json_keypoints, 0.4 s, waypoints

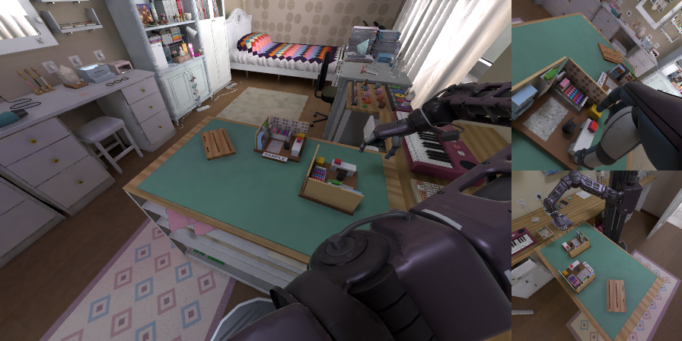R 206 -600 181, 1 0 -100, 89 46 1, 41, tips 13 3 104, 12 76 105, 6 36 62, -8 34 56, -18 32 50. Base. Head -38 46. Camera 112 -53 529, 55 -43 -72, -62 -79 0
{"arm": {"points": [204.9, -599.6, 300.9, 179.1, -613.8, 180.7, 232.8, -585.8, 181.1], "thumb": [12.6, 2.9, 104.2], "index": [12.4, 75.6, 105.1], "middle": [5.6, 36.5, 62.3], "ring": [-7.9, 33.9, 55.7], "little": [-17.8, 32.5, 49.8]}, "base": [0.0, 0.0, 0.000], "head": [-0.665, 0.804]}

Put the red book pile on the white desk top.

{"arm": {"points": [170.5, -595.0, 320.5, 144.2, -608.8, 200.4, 197.9, -580.8, 200.6], "thumb": [12.7, 2.7, 104.1], "index": [12.5, 75.5, 104.9], "middle": [5.6, 36.7, 61.7], "ring": [-8.0, 33.9, 55.8], "little": [-17.3, 32.7, 49.4]}}
